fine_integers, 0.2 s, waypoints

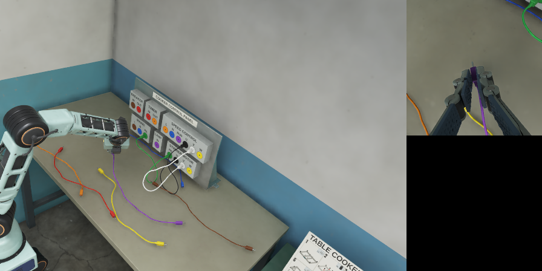R 546 98 100, 30 50 -81, 86 -52 0, 10. Base. Camera -176 -845 1072, 68 47 -57, 66 -72 20
54580,9834,9989,-23794,-13411,-7725,1023,0,0,0

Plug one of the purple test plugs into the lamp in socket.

55627,8927,10391,-25401,-11940,-7513,0,20,1,1
